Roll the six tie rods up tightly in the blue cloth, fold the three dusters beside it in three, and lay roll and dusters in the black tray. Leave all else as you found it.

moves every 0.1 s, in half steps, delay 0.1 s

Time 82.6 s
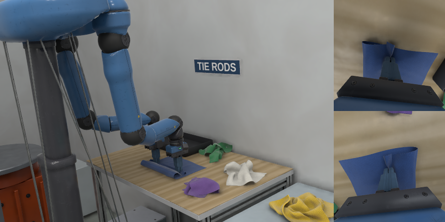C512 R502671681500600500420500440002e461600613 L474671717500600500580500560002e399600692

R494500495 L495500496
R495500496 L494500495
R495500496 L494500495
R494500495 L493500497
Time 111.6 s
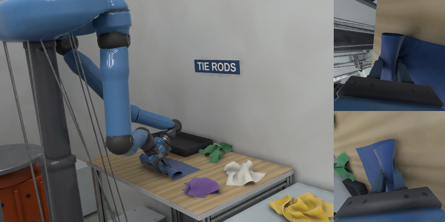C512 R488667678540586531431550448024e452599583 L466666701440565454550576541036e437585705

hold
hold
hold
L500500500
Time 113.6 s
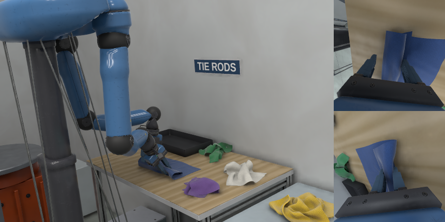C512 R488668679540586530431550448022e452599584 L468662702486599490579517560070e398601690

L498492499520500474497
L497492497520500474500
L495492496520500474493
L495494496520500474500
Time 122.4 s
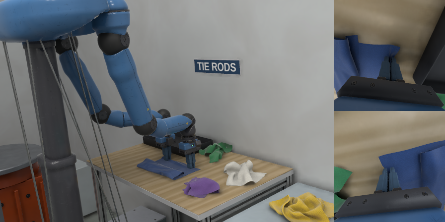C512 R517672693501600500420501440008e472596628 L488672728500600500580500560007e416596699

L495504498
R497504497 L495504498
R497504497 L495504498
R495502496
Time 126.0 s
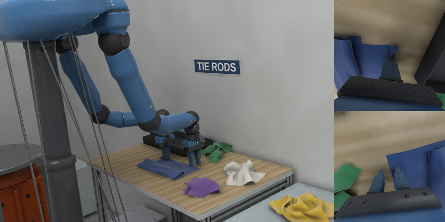C512 R521670696500600500420500440030e477593633 L487672728500600500580500560002e415597698

R476498481
R479498484500500500497
R487500490
hold
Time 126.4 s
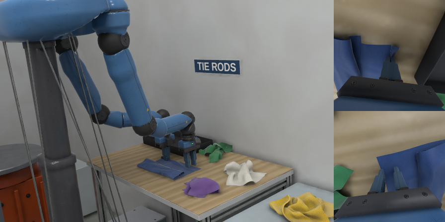C512 R516669692500600501420501440027e472596628 L487672728500600500580500560002e415597698

R500500500
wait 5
R499502502
hold
hold
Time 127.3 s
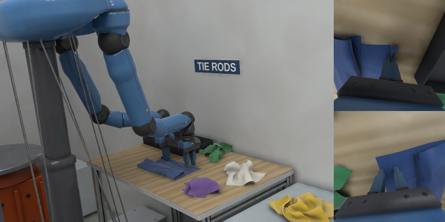C512 R516670692500600500420501440027e472596627 L487672728500600500580500560002e415597698

hold
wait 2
R504506502
R507512503
R505514504501500498500
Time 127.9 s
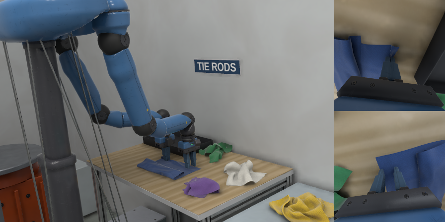C512 R516670692500600500420500440027e472596627 L487672728500600500580500560002e415597698

R501512503
hold
R500508500500500500496
R498508499
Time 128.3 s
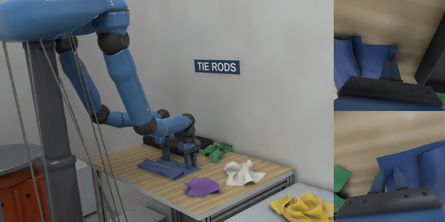C512 R517672693501600501420501440027e472596628 L487672727500600501580500560002e415597698

R496508498500500500492
hold
R499508497500500500496
R497508497
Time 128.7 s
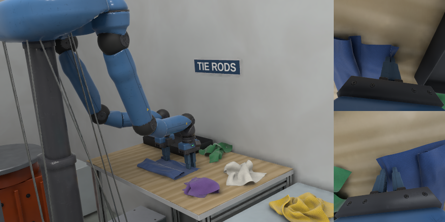C512 R517672693501600500420501440015e472596628 L487672727500600501580500560002e415597698

R497508497500500500496
R495508496
R497508497500500500497
R495508496
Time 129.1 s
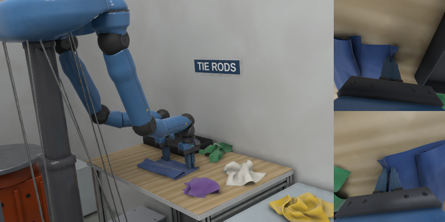C512 R516672692501600501420501440007e472596628 L487672727500600500580500560002e415597698

R495508496500500500497
hold
R495508496
hold
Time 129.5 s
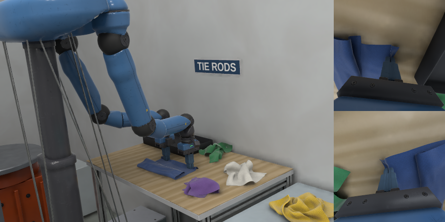C512 R516672692501600501420502440002e471596627 L487672727500600500580500560002e415597698

R494508493
hold
hold
hold
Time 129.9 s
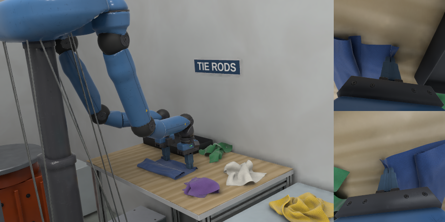C512 R515672692501600501420502440002e471597626 L487672727500600500580500560002e415597698

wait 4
R504498502 L505496504
R510490507497500503500 L509488509
R519486515 L518486514
R523486517 L521488516
R523486517 L523488517
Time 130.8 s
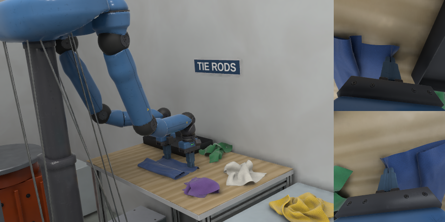C512 R518670693500600500420500440002e473596629 L489670729500600500580500560002e417596699

R519486515 L519486515
R510480507 L509478509
R498474499 L498474499
R490472493 L489474491
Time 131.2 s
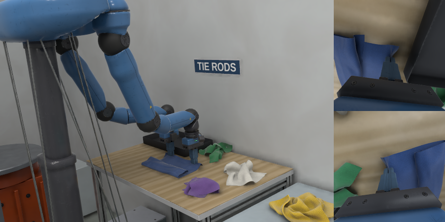C512 R521667696500600500420500440002e476594632 L493667732500600500580500560002e421594701

R485472489 L485474489
R486474487 L485472489
R485476489 L485474489
R483478488 L486478487
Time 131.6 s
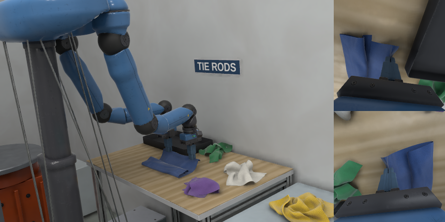C512 R519661694500600500420500440002e473595629 L490661730500600500580500560002e417596700

R482480487500500500500 L484480486
R481482485 L481482485
R479484484 L479484484
R477486483 L475486482
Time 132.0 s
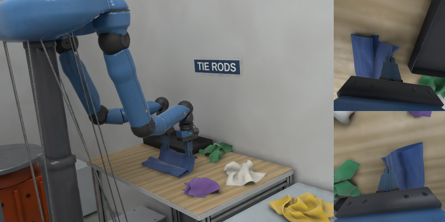C512 R515656691500600500420500440002e470597625 L487656727500600500580500560002e413597697

R477488483 L477488483
R477488483 L477488483
R477488483 L479488482
R479486484 L479486482
